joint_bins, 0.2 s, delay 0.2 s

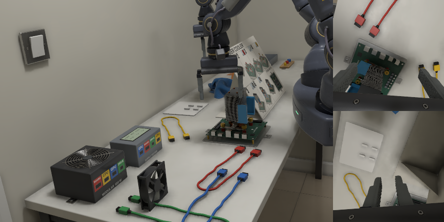R joints -2 24 -16 90 -15 63 77, 477 -328 241, 0 0 -100, -99 -14 0, 24. L joints -50 40 -31 107 2 45 115, 408 50 174, 0 0 -100, 100 5 0, 110. Torso joints 565. Base. Camera 320 1186 500, 22 -93 -31, -98 -20 -10

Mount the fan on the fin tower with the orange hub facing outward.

128 128 128 128 128 128 128 55 147 130 117 120 134 129 132 255 128 128 128 128
